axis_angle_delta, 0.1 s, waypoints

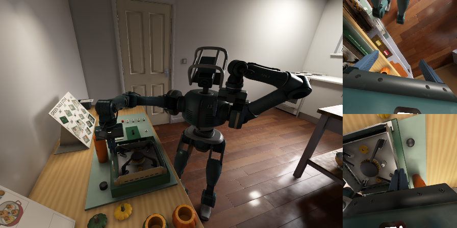R 582 -277 171, 0 0 -100, 70 -72 0, 2. L 309 171 327, 0 0 -100, 0 100 0, 110. Base. Camera 991 194 618, -83 -37 -42, -42 91 2

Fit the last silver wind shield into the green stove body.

right position: 0.8 0.5 -2.3; rotation: -0.01 -1.00 0.03 0.4; gripper: 0.0
left position: 0.0 -0.1 0.0
base: 0.0 0.0 0.0
